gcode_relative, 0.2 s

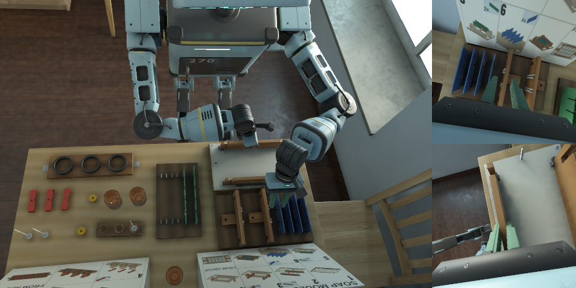R 360 151 856, 0 41 -91, 100 0 0, 12. L 630 168 942, 43 -2 -90, -1 -100 2, 28. Base. Camera 890 -170 1914, -44 14 -88, 10 99 11

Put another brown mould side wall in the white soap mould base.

T1 G91 G1 X-0.3 Y0.6 Z-0.8 A0.0 B0.0 C0.0 S27.7
